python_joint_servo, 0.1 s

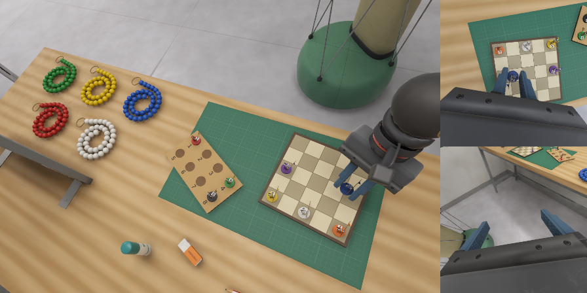R joints 42 27 -24 118 -83 89 -37, 654 -40 144, -12 85 -52, 98 20 9, 110. L joints -12 77 26 103 -112 82 26, 658 782 77, 42 15 -90, 34 -94 0, 24. Torso joints 522. Camera 847 858 607, 2 -45 -89, -92 34 -19
right.servo_j([0.728, 0.475, -0.417, 2.052, -1.451, 1.545, -0.644])
right.gripper.move(0.110)
left.servo_j([-0.208, 1.345, 0.451, 1.798, -1.949, 1.430, 0.461])
left.gripper.move(0.024)
torso.move(0.522)

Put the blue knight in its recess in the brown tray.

right.servo_j([0.735, 0.473, -0.417, 2.053, -1.448, 1.547, -0.637])
left.servo_j([-0.176, 1.462, 0.330, 1.793, -1.882, 1.342, 0.546])
left.gripper.move(0.022)
torso.move(0.517)
